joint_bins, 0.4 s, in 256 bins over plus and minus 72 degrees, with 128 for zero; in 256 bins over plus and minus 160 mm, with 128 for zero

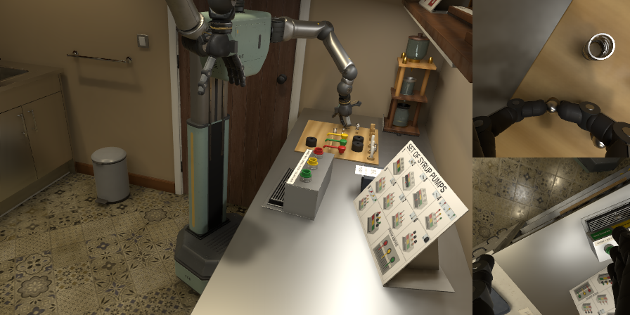R joints -10 140 6 94 -76 48 18, 449 -498 1320, 0 0 -100, 0 100 0, 126, tips 0 -75 145, 23 74 147, 0 74 147, -23 74 147. L joints 88 80 -126 102 -58 -23 -106, 364 564 877, 1 28 -96, 80 -58 -16, 10, tips 0 16 129, 23 -100 132, 0 -12 131, -23 -102 130. Torso joints 856. Base. Camera 1213 -1284 1626, -59 67 -44, 74 67 3

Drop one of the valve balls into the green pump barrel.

128 128 128 128 128 128 128 255 128 128 128 128 128 128 128 128 128 128 128 128 128 128 128 128 128 128 128 0 128 126 126 128 132 132 128 135 124 128 131 131 128 128 128 128
